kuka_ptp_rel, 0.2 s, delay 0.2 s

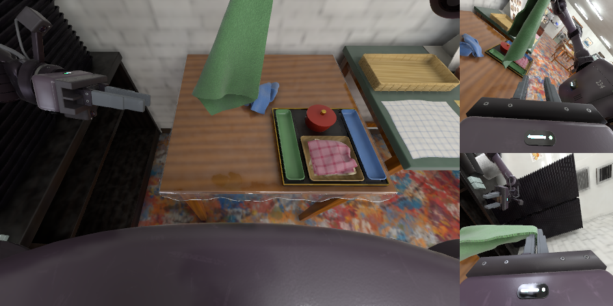R joints 128 63 -116 108 16 47 -137, 473 -51 1192, 0 100 0, 27 0 96, 3. L joints 136 99 -122 129 -39 57 -75, 361 160 1015, 0 -96 -27, -83 -15 53, 32. Torso joints 556. Base. Head 0 60. Camera 120 1 1250, 50 0 -87, 0 -100 0

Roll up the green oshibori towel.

R: PTP_REL {A1 0.27, A2 0.17, A3 0.21, A4 0.10, A5 -0.21, A6 0.05, A7 0.28}
R: GRIP(3.9)
L: PTP_REL {A1 -3.63, A2 0.26, A3 -1.97, A4 -1.40, A5 6.32, A6 1.43, A7 -6.23}
SET_torso({t1 1.2})
